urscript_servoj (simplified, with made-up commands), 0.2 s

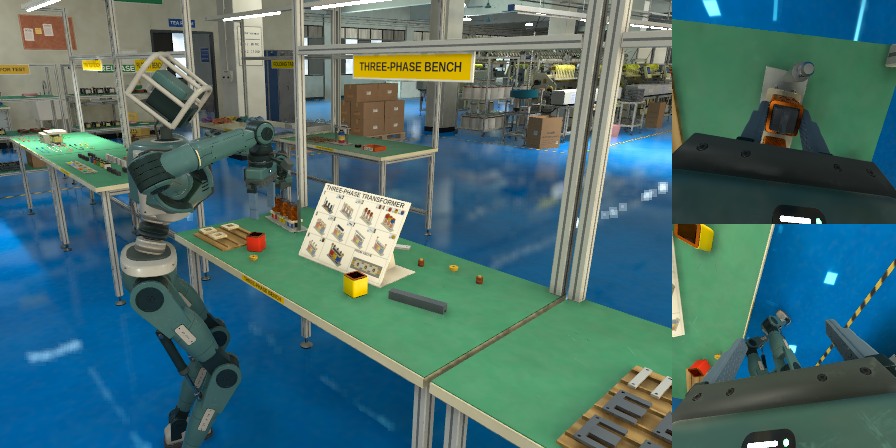R joints 49 115 -26 124 -61 101 -123, 246 -420 1124, 0 1 -100, -57 -82 -1, 110. L joints 97 57 -115 71 -94 79 -63, 508 494 897, -5 25 -97, 98 21 0, 41. Torso joints 395. Base. Camera -32 -1750 1506, 33 89 -30, 94 -35 0
right: servoj([0.8596, 2.0001, -0.4455, 2.1714, -1.0635, 1.7710, -2.1504])
right: rq_move(0)
left: servoj([1.6881, 0.9933, -2.0099, 1.2351, -1.6369, 1.3860, -1.1015])
left: rq_move(159)
set_torso([0.395])
set_base([0.000, 0.000, 0.0000])

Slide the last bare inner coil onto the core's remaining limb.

right: servoj([0.8606, 2.0011, -0.4459, 2.1714, -1.0628, 1.7712, -2.1511])
left: servoj([1.6856, 0.9932, -2.0106, 1.2353, -1.6369, 1.3835, -1.0958])
left: rq_move(133)
set_base([0.000, 0.000, 0.0001])
